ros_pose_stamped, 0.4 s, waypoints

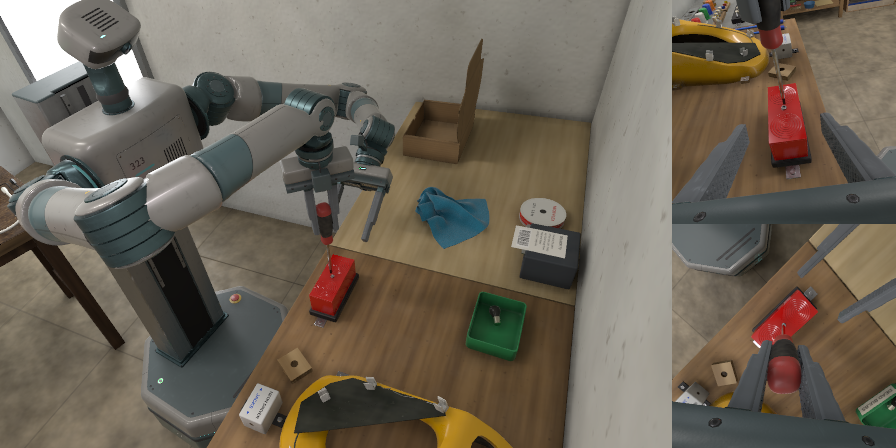R 543 40 230, -1 0 -100, 70 71 0, 29. L 531 133 127, 11 -86 -50, -99 -13 0, 85. Base. Camera 978 -519 875, -43 60 -67, 85 52 -9
right_pose: {position: {x: 0.5434, y: 0.0403, z: 0.2295}, orientation: {x: -0.379, y: -0.926, z: 0.001, w: 0.003}}
right_gripper: {position: 0.0286}
left_pose: {position: {x: 0.5308, y: 0.1326, z: 0.1265}, orientation: {x: 0.652, y: -0.572, z: 0.374, w: 0.328}}
left_gripper: {position: 0.0849}
base: {forward: 0.0000, left: 0.0000, turn_left: 0.000}

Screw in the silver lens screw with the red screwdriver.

right_pose: {position: {x: 0.5446, y: 0.0400, z: 0.2210}, orientation: {x: -0.382, y: -0.924, z: -0.001, w: -0.002}}
right_gripper: {position: 0.0187}
left_pose: {position: {x: 0.5309, y: 0.1323, z: 0.1265}, orientation: {x: 0.652, y: -0.572, z: 0.374, w: 0.328}}
base: {forward: 0.0000, left: -0.0001, turn_left: 0.000}
